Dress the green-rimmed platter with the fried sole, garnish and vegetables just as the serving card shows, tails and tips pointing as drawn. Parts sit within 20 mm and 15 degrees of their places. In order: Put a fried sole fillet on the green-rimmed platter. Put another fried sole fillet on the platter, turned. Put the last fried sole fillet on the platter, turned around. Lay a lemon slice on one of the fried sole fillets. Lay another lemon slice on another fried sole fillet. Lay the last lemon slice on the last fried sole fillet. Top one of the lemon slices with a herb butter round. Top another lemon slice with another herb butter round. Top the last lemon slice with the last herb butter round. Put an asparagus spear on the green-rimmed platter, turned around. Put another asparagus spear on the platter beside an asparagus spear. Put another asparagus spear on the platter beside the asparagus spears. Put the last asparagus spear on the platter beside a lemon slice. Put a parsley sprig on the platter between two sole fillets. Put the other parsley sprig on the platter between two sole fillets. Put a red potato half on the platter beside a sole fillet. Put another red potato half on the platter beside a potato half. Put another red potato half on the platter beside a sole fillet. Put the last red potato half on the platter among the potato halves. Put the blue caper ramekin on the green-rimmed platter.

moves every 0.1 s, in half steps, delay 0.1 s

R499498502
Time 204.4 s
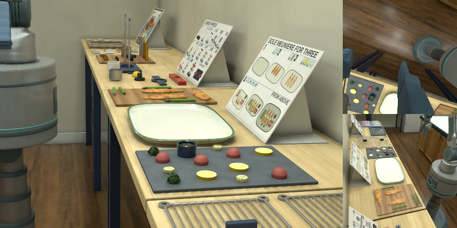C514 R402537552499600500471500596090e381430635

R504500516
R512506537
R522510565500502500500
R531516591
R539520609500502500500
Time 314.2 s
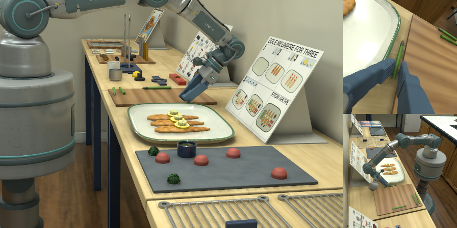C514 R513598704434575499478483596013e483501665

R499506496
R499508496
R498508498
R498496498
hold
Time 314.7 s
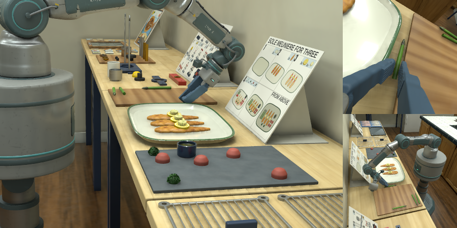C514 R513599703434575499478483596013e483502665

hold
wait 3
R498498498
R498500498
R498502498
hold
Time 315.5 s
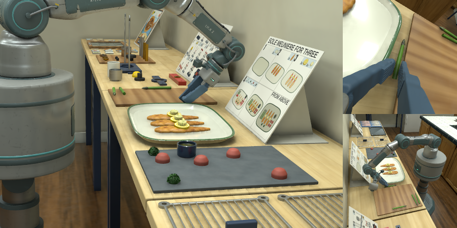C514 R513599703434576499478483596013e483503665

hold
hold
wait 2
R504494499500500500503
R510488497
R518490499
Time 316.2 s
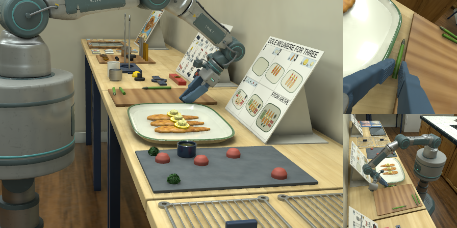C514 R514599704434575499478483596013e483504665

R524494501
R524498501
R520498501
R510498499
hold
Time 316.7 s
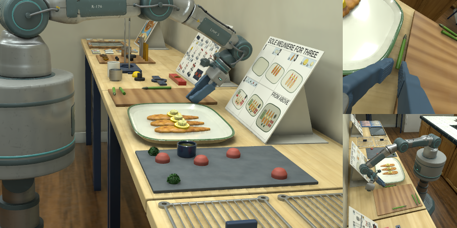C514 R521599704434575499478483596016e485514664

R496496497
hold
hold
hold
R496500497
R496504497
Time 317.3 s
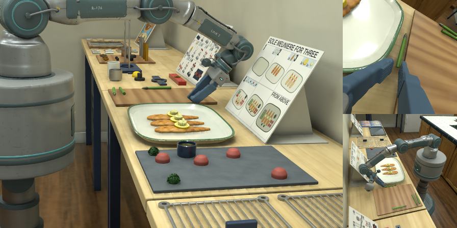C514 R521599704434575499478483596016e485514664

R497506495
R497508495
R496508497
R496504497
hold
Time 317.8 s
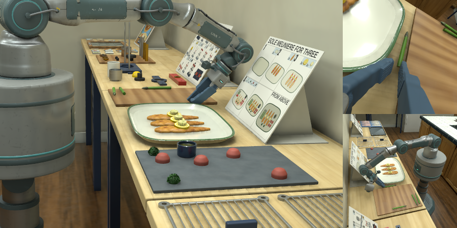C514 R521601704434575499478483596016e485516664

hold
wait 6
R496498501
R495498503
R495496505
R495496505
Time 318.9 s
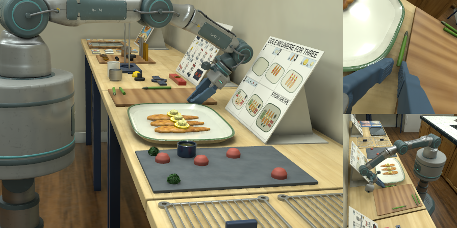C514 R521601705434575499478483596016e485517665

R495496505
R493498505
R493498503
hold
hold
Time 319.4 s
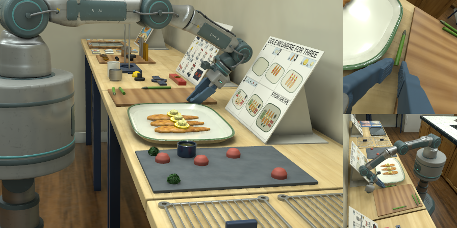C514 R520601706434575499478483596016e485517665

R497498493
R497498490
R497498490
hold
hold
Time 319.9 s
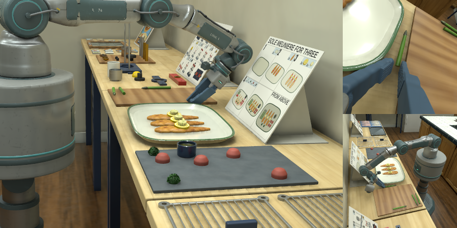C514 R521601705434575499478483596016e485517665

hold
R494496497
R490496497
R486496496
R485498494
R485498494
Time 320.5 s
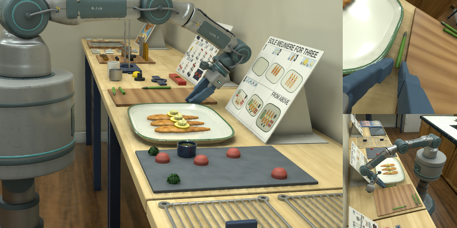C514 R519602705434575499478483596016e484513665

R487496494
R486496496
R486496496
R487498494
R487498494
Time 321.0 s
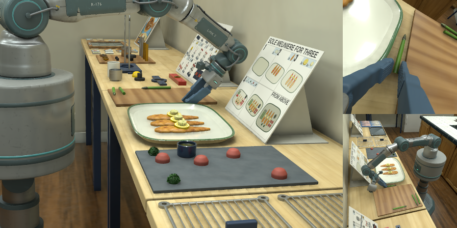C514 R515602704434575499478483596016e484508665

R487496494
R490500497
R494506497
hold
R498498498
